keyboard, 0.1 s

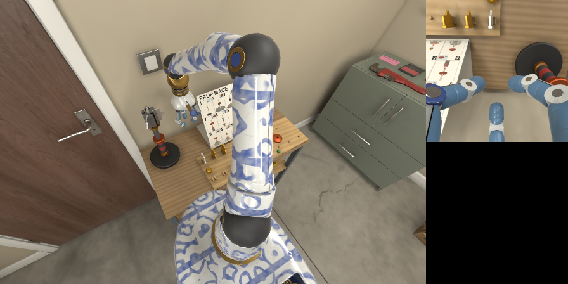R -110 593 544, 4 100 1, -100 4 1, 32, tips 0 -24 147, 21 12 147, -21 11 147. Base. Head -29 54. Camera 867, 0 81 58, 100 0 0

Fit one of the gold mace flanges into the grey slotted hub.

> d20 f18 s6 e6
